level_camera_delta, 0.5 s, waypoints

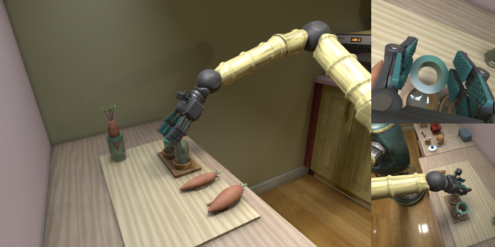R -83 362 760, -65 66 -37, -50 0 87, 55. Camera 532, -3 39 92, 100 7 0

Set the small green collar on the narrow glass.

R532498524500496499494
